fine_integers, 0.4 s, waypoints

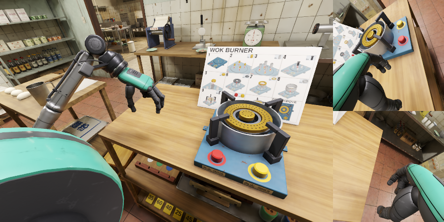R 547 -297 179, -1 0 -100, 100 1 -1, 33, tips 15 14 124, 15 80 126, 6 44 74, -10 40 66, -21 39 60. L 353 398 181, 0 0 -100, -58 82 0, 70, tips 15 -5 124, 23 -89 125, 6 -90 125, -10 -40 66, -21 -40 59. Base. Head 43 30. Camera 134 62 445, 55 60 -58, 68 -73 -11
54719,-29688,17871,-22062,-22210,72,3257,1484,1410,12436,1528,7964,12552,611,4370,7447,-974,4000,6629,-2134,3911,5979,35344,39797,18057,9549,-29919,-65,6971,1498,-468,12433,2327,-8926,12539,588,-8952,12501,-1017,-4003,6621,-2121,-3960,5913,0,0,0,7534,5153

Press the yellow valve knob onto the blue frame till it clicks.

done
